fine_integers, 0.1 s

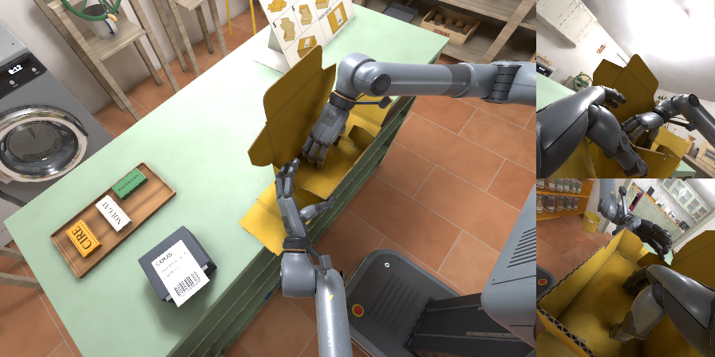R 505 -58 18, 0 0 -100, 2 100 0, 70, tips 16 3 123, 27 90 124, 6 88 124, -16 90 121. L 461 73 83, 7 -100 -7, -90 -4 -43, 96, tips 17 16 120, 29 -109 121, 6 -112 121, -19 -114 117. Base. Camera 311 339 646, 37 -32 -87, -75 -65 -8
50500,-5775,1789,-387,-31413,-50,6984,1598,259,12318,2750,8977,12439,560,8809,12355,-1644,8989,12105,46108,7314,8266,10721,-15628,15335,9600,1665,1582,11971,2939,-10876,12107,560,-11203,12101,-1875,-11442,11683,0,0,0

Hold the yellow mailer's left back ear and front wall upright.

50487,-6013,-8,-380,-31234,150,6869,1644,503,12416,2745,9035,12463,560,9006,12468,-1637,9007,12105,46960,6647,7257,11682,-15164,15724,9552,1628,829,12193,2998,-10516,12228,560,-10903,12301,-1775,-10642,12083,2,0,-1
